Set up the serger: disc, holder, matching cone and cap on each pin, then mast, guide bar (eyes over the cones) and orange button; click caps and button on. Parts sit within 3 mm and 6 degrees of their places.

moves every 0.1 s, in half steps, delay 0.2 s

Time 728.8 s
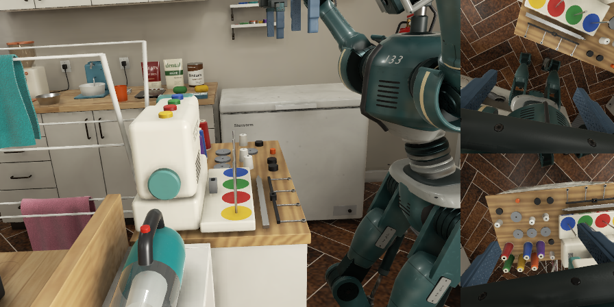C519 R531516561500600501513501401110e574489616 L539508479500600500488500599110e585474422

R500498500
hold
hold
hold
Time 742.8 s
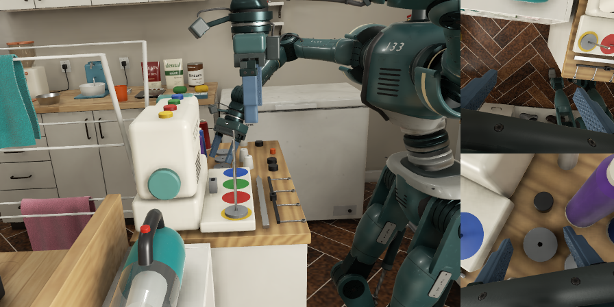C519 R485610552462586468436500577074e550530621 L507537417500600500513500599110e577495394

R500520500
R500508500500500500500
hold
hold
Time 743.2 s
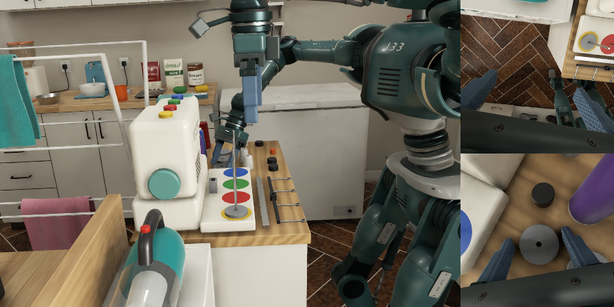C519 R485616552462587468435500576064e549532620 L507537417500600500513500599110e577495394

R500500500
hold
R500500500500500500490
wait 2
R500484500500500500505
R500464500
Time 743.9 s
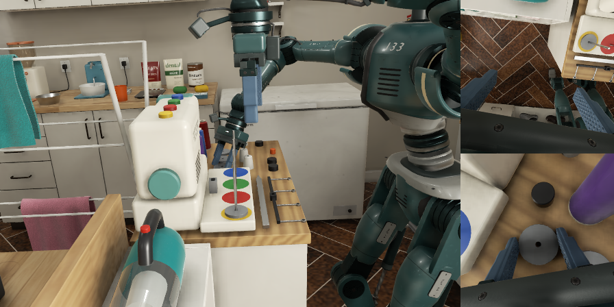C519 R485616552462587468435500576055e548532620 L507537417500600500513500599110e577495394

R500436500
R500414500e518464512
R500398500
R501394498
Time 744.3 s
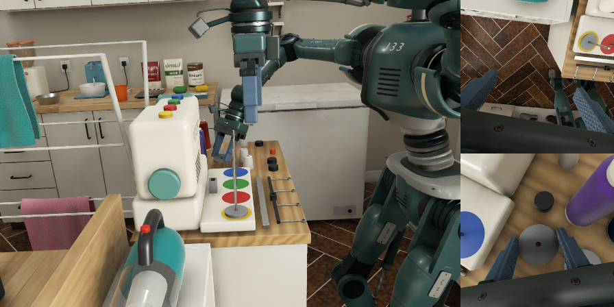C519 R485607552462587468435500576055e550530622 L507537417500600500513500599110e577495394

R502392494
R503394484500502500500
R505402463500508500500e493456484
R508418439500514500500
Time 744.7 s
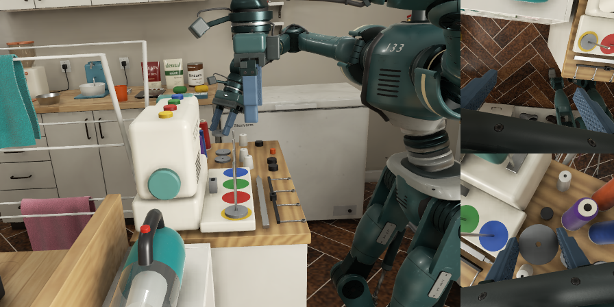C519 R485584552462587468436500576055e555523624 L507537417500600500513500599110e577495395

R510444418500518500500
R511468404500520500500
R512490396500522500500
R512502394500522500500e442462409
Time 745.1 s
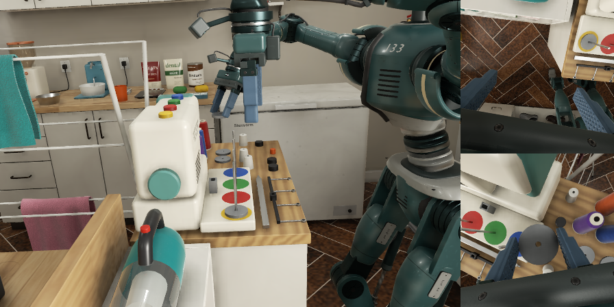C519 R487569538459587473444500583055e551513618 L507537417500600500513500599110e577495395

R513508392497524500500e446466399
R515508393499524502500
R515508396500524500500
R513508395500522500500
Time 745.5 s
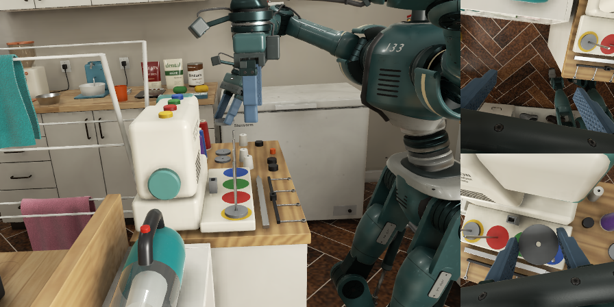C519 R490569515455587480459500591055e539505599 L507537417500600500513500599110e577495395

R514506398497522500500
R513506405497520500500e486492391
R512506425500516500500e494494410
R509504448500512500500
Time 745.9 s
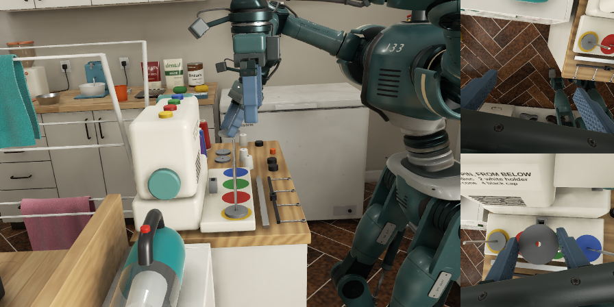C519 R493571493452587487475500597055e531503575 L507537417500600500513500599110e577495395

R504502470
R501500486499504502500
R499500494
R500500497500500500500
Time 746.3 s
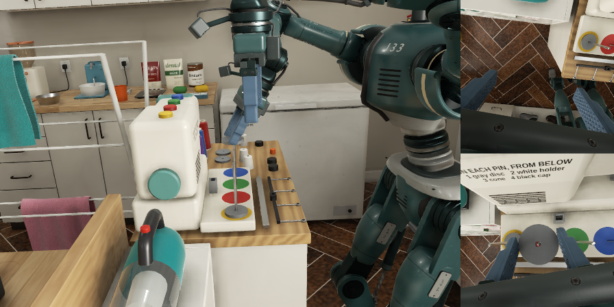C519 R495572483451587491482500598055e530503561 L507537417500600500513500599110e577495395

R500500500
hold
hold
hold
R500510500
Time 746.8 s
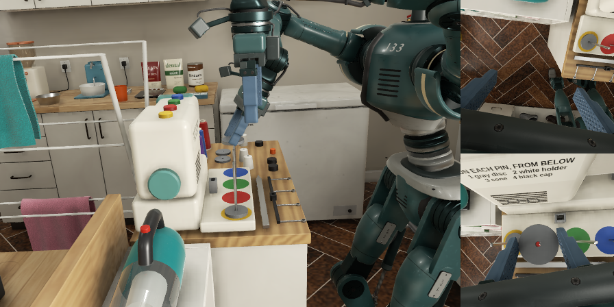C519 R495572483451587491483500598055e530503560 L507537417500600500513500599110e577495395

R500520503
R502526501
R502524501
R501524498501500498500
R500528500
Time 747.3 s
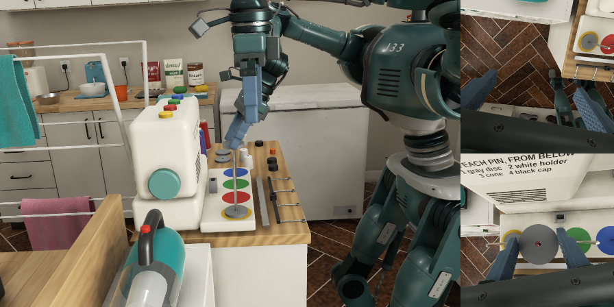C519 R495575483451587491483500598055e529505560 L507537417500600500513500599110e577495395

R500544500
R500564500
R500580500
R500588500
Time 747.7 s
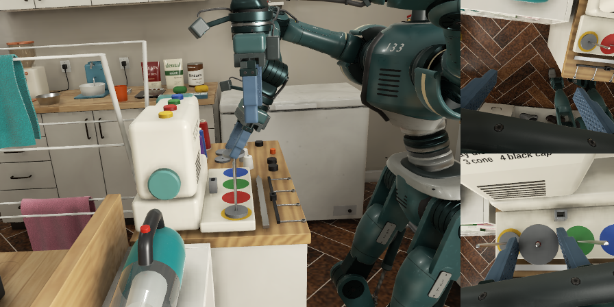C519 R495582483451587492483500598055e528508558 L507537417500600500513500599110e577495395

R500586500e492540481
R500578500e494538482
R500558500
R500538500500500500518
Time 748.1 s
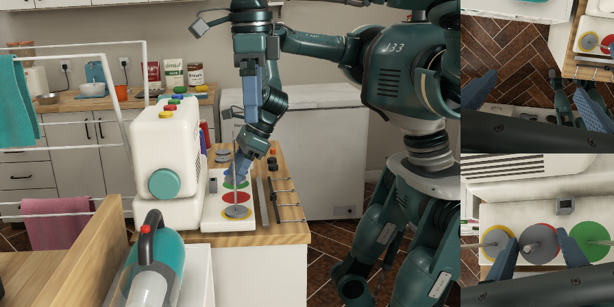C519 R495599483451587492482500598055e526517555 L507537417500600500513500599110e577495395

R500520500
R502508501
hold
R500500500
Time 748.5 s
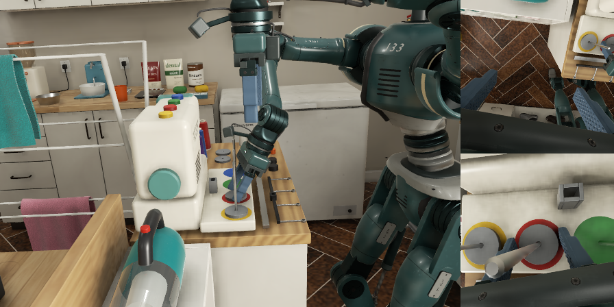C519 R495609483451587492483500598065e525523553 L507537417500600500513500599110e577495395

hold
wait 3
R513492503
R529480508
R546466522499498502500
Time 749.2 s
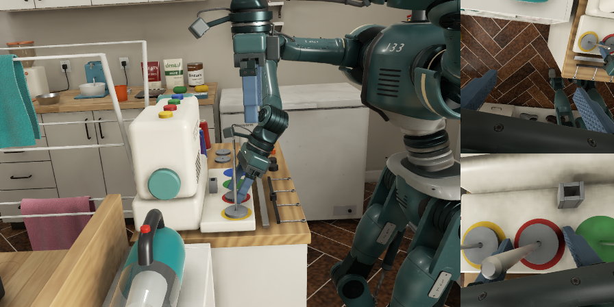C519 R495609483451587492482500598073e525523553 L507537417500600500513500599110e577495395

R560460541500494500500
R555466565500490500500e508456563
R540476587500488500500e511462584
R522490600500486500500e515474605
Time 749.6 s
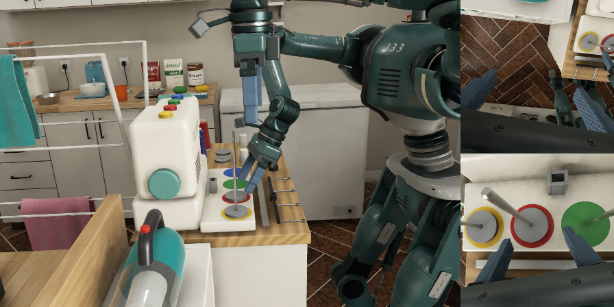C519 R504603488451587490480500598073e526517558 L507537417500600500513500599110e577495395

R507500606501482498500e523484611
R497506608501482498500e530508628
R493504607500482500500e543536643
R484506608500482500500e558554645
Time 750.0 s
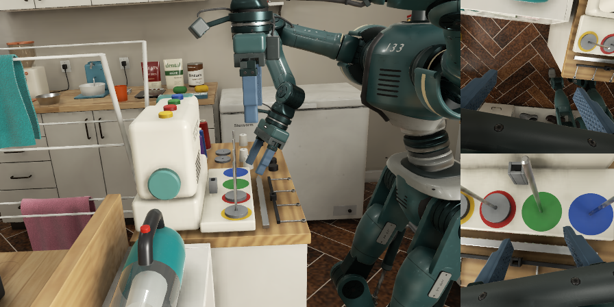C519 R510600508452587485470500595073e529511579 L507537417500600500513500599110e577495395

R475506606501482498500e572560636
R467504604503484500500e578546613
R459504601502484501500e579532590
R455502597500482500500e574524571
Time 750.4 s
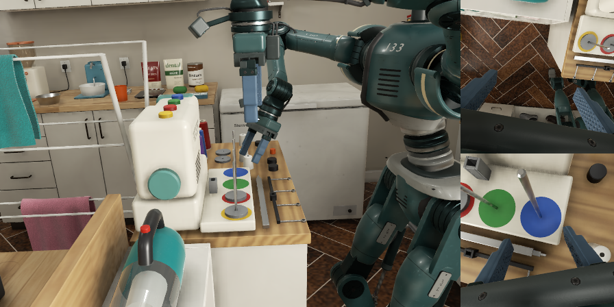C519 R506601530455587479457500590073e540521610 L507537417500600500513500599110e577495395

R450504596500482500500e569528558
R447504594500482500500e557524544
R448506592500482500500
R452514585502482501500
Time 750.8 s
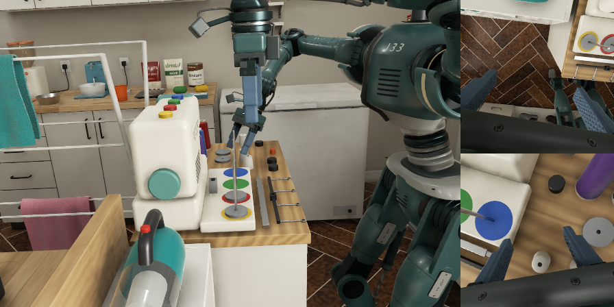C519 R497601551458587473447500585073e556527626 L507537417500600500513500599110e577495395

R460528571502484501500
R475536544
R489536517
R497522503
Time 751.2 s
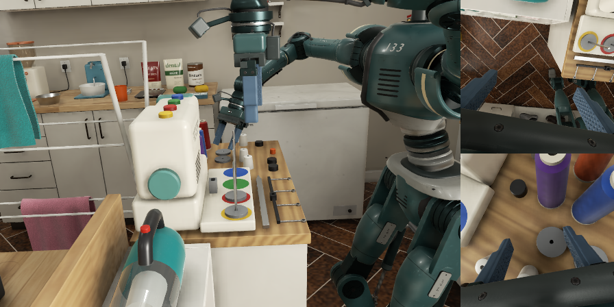C519 R486605569462587468437500577073e562530630 L507537417500600500513500599110e577495395

R502508501
hold
hold
R498512499500498500500
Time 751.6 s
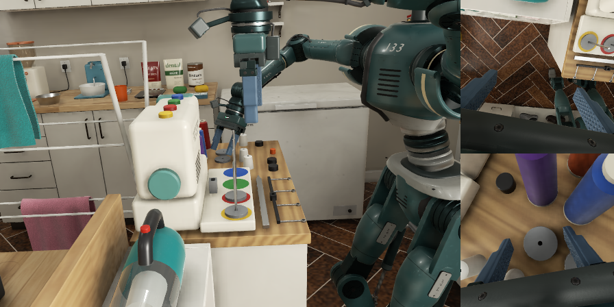C519 R485610571462587468436500577073e561532630 L507537417500600500513500599110e577495395

R498526499
R498532499
R500530500501500498475
R501520498
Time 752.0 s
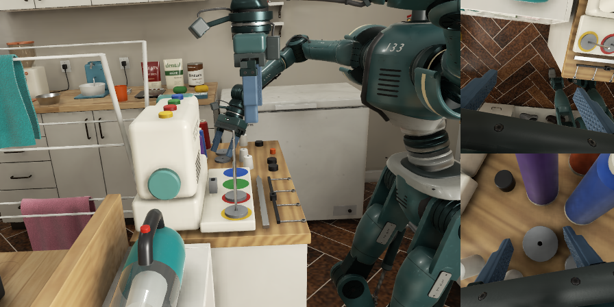C519 R485612571462587468435500576073e561532629 L507537417500600500513500599110e577495395

R500508500500500500500
hold
R500500500
hold
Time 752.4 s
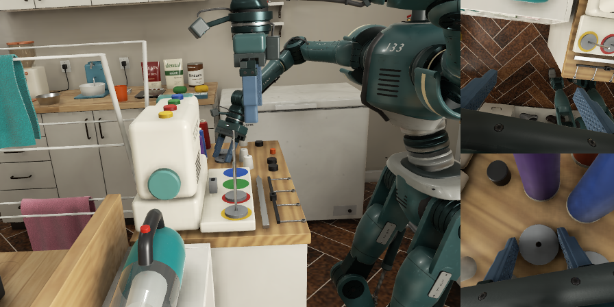C519 R485616571463587468435500576055e559534628 L507537417500600500513500599110e577495395

hold
R500500500500500500490
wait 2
R500484500500500500505
R500462500
R500432500e518478510
R501410498e520474511
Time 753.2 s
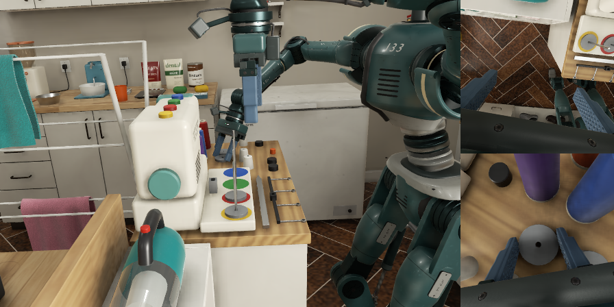C519 R485614571462587468435500576055e559533629 L506537417500600500513500599110e577495395

R501394493e524472512
R501392486500502500500
R505398468500508500500
R506404448500512500500
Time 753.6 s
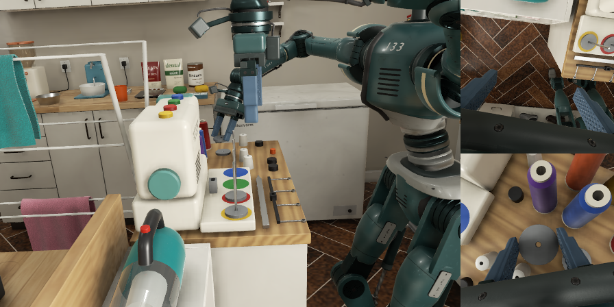C519 R485595570462587468435500576055e564528631 L507538417500600500513500599110e577495394

R509424425500516500500
R512444409500520500500e455454463
R514464398500524500500
R513476392500524500500
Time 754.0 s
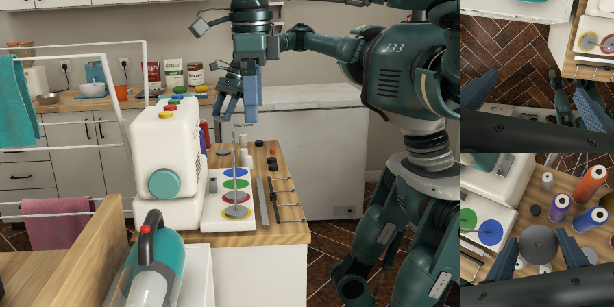C519 R487576558459587472443500582055e562523629 L507537417500600500513500599110e577495395

R514482390498524499500
R516484392497524500500
R516484392499526502500e438458405
R516484392500526500500e442458394
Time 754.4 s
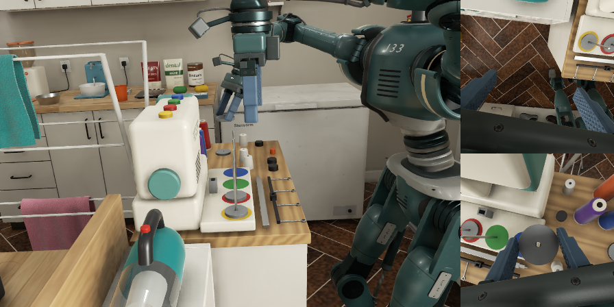C519 R490571535455587480458500591055e548513616 L507537417500600500513500599110e577495395

R515484393500524500500e450464390
R514488400500522500500e461474393
R511504426499516502500e473488419
R507520457497510500500
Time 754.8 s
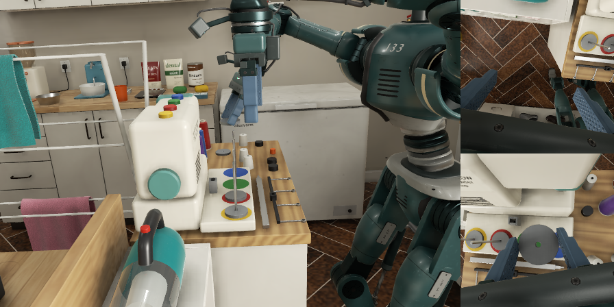C519 R494568513452587489475499597055e536505594 L507537417500600500513500599110e577495395

R501522483
R501514496500502500500
R500508500
hold
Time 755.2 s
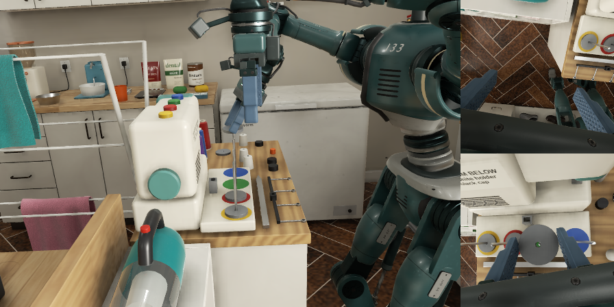C519 R495571504451587491482500598055e532504582 L507537417500600500513500599110e577495395

hold
hold
R502510501
R502520501
R500524500500500497500
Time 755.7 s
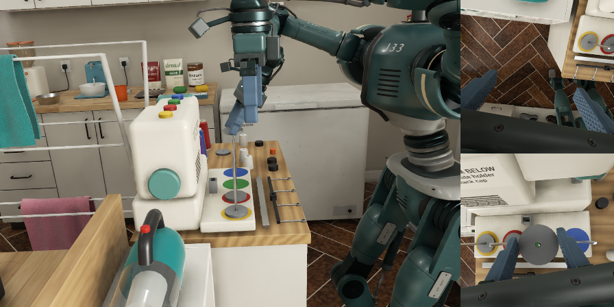C519 R495572504451587492482499598055e532504581 L507537417500600500513500599110e577495395

R500522500
R500522500500500500500
R500528500
R500546500
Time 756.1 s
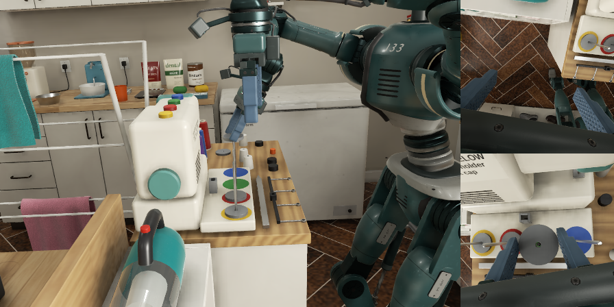C519 R495577505452587492482500598055e531507581 L507537417500600500513500599110e577495395

R500564500
R500580500e486536486
R500588500e485542483
R501586498e486548486
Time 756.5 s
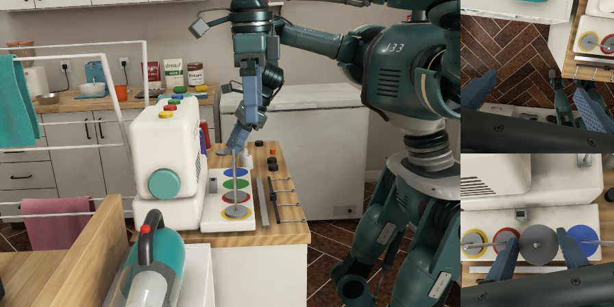C519 R495588504451587492482500598055e529512579 L507537417500600500513500599110e577495395

R500578500e489546486
R500558500
R502538501500500500518
R502520501
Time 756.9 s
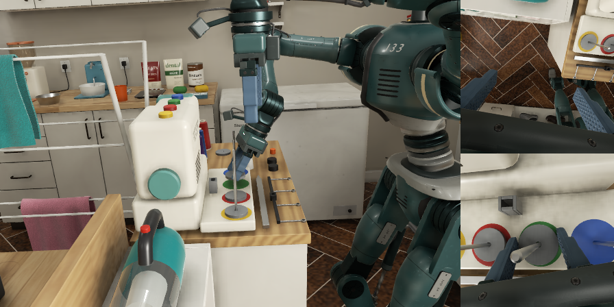C519 R495605504451587492482500598055e526521576 L507537417500600500513500599110e577495395

R500508500
hold
R500500500
hold
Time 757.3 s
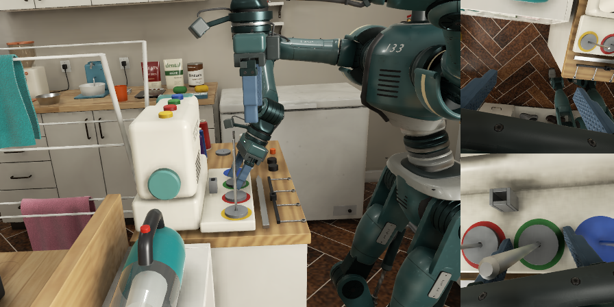C519 R495609504451587491482500598073e525525575 L507537417500600500513500599110e577495395

hold
R513492503
R528482507
R546468519
R558460537500498500500e514466540
R555464563e523468567
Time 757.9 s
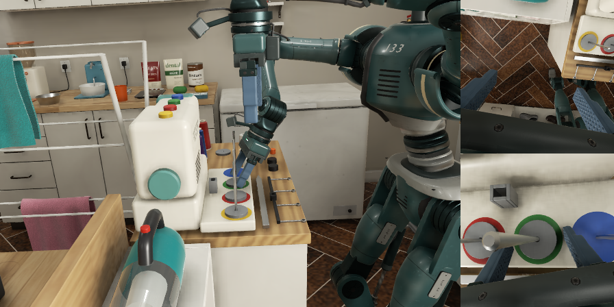C519 R498607505452587491482500598073e526524576 L507537417500600500513500599110e577495395

R541476585500496500500e533476589
R524490600500494500500e545486603
R508498604500494500500
R497504606501494498500e569528621
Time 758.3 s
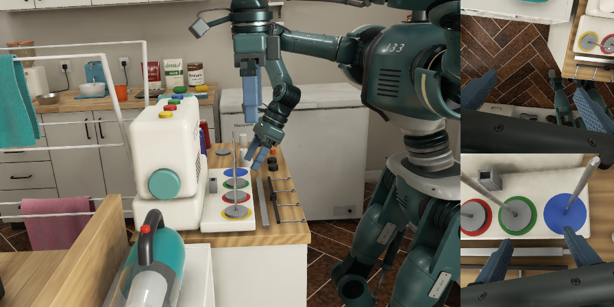C519 R509600518451587490481500598073e530518590 L507537417500600500513500599110e577495395

R491506606501494498500e584548622
R484506605500494500500e594550610
R475504603500494500500e596538591
R465504603502494501500
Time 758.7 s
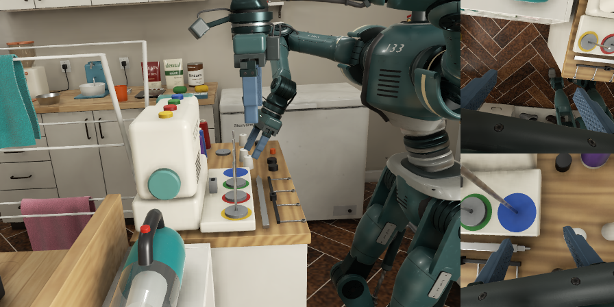C519 R509600540452587488476500597073e545522615 L507538417500600500513500599110e577495395

R460504599502494501500
R454504594500494500500e567522539
R450504593501494498500
R447504594501494498500
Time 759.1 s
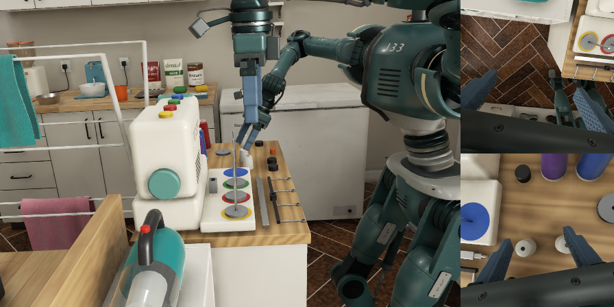C519 R502601561452587486471500596073e563529631 L507537417500600500513500599110e577495394

R445504590502494501500
R452516582502494501500
R460530568
R476536542500498500500
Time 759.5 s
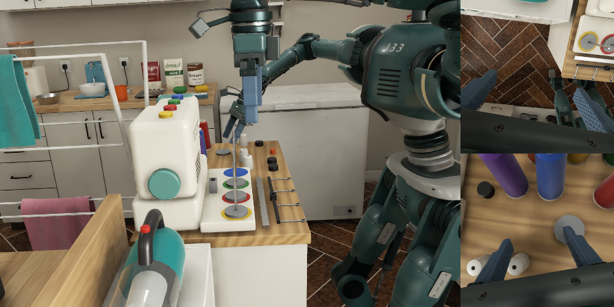C519 R491602581454587484467500595073e572532635 L507537417500600500513500599110e577495395

R489532517
R497520503
hold
R501502498
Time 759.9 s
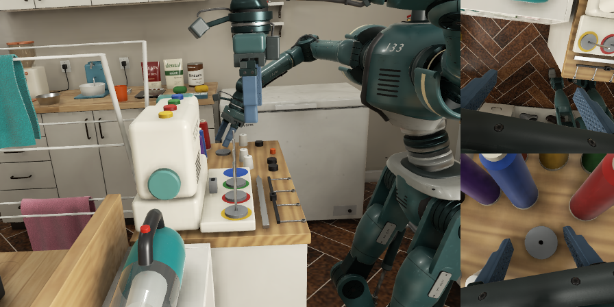C519 R485609590454587483466500594073e571533635 L507537417500600500513500599110e577495395

hold
R501502498
R500512500
R498526499
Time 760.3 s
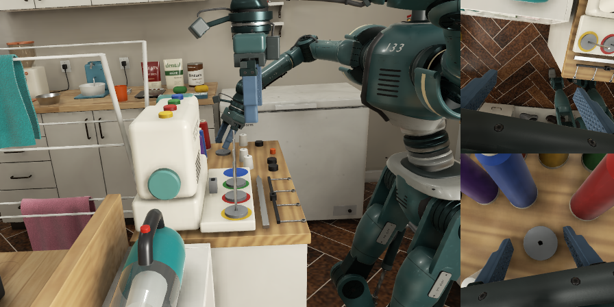C519 R485610590454587483466500594073e570533635 L507537417500600500513500599110e577495395

R498532499
R500530500499500502475
R500518500
R500508500
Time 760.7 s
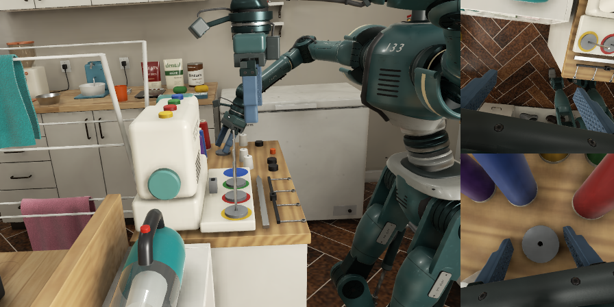C519 R485614590454587483466500594073e569534634 L507537417500600500513500599110e577495395

hold
hold
hold
R500502500
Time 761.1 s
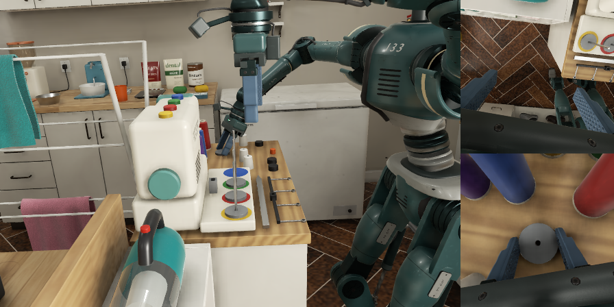C519 R485616590453587483466500594051e568534634 L507537417500600500513500599110e577495395

R500502500500498500495
hold
R500502500500500500500
hold
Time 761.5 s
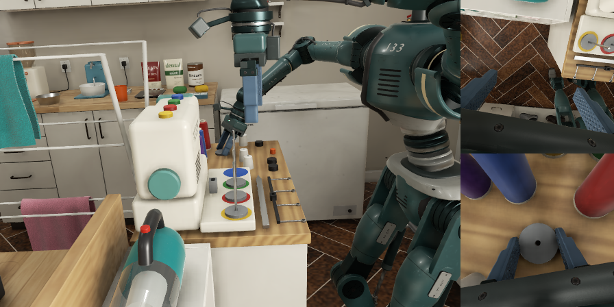C519 R485616590453587482465500594051e568534634 L507537417500600500513500599110e577495395

hold
R500486500
R501468496
R501440483500502500500
R505424468
R507422444500504500500
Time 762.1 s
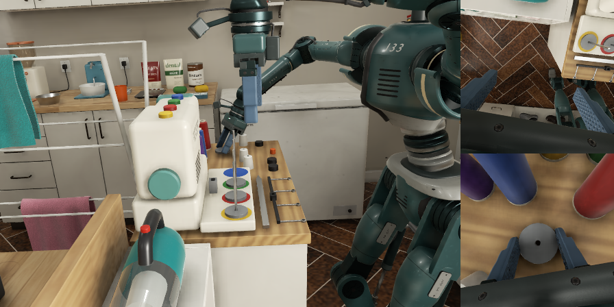C519 R485613590453587482465500594051e569534634 L506537417500600500513500599110e577495395

R511430424500506500500
R512440412500508500500
R513446408500508500500
R513446408500506500500e447472467
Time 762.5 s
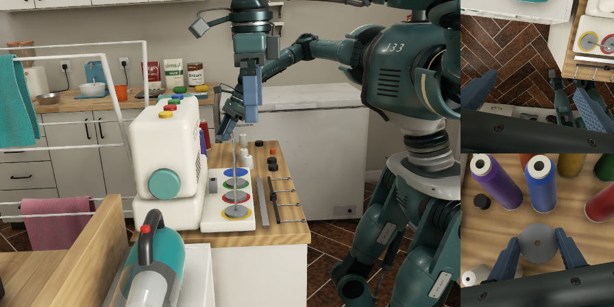C519 R486598579453587484468500595051e569531634 L507537417500600500513500599110e577495395

R513446408500506500500e443466462
R515446406498508499500e440466454
R515448406498508499500e439464448
R513448408500508500500
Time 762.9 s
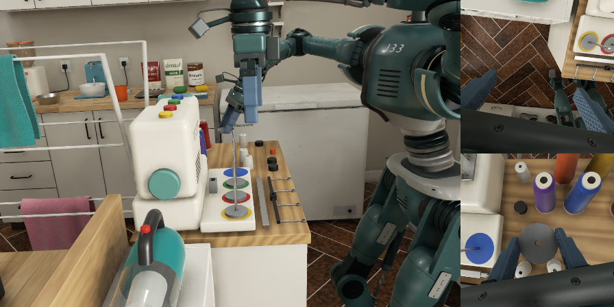C519 R489588562452587487472499596051e559526628 L507537417500600500513500599110e577495395

R515446409500506500500
R514448410498506499500
R513454418498506499500
R509480438500504500500
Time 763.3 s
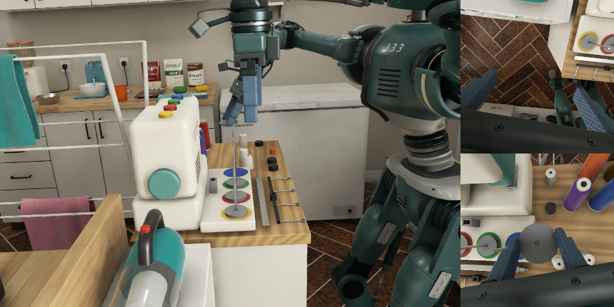C519 R493575540451587490479500598051e546518615 L507537417500600500513500599110e577495395

R506504461500502500500e478488461
R502514481500502500500
R499512494
hold
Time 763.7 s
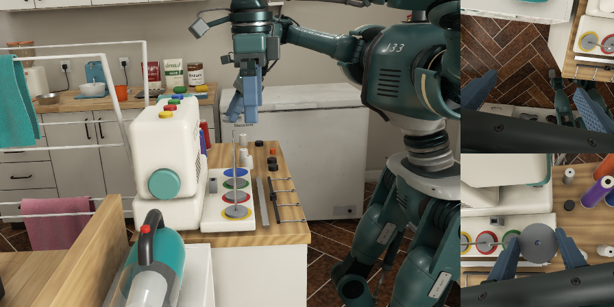C519 R495570526451587491482500598051e539513604 L507537417500600500513500599110e577495395

hold
hold
R503510500
R506522499
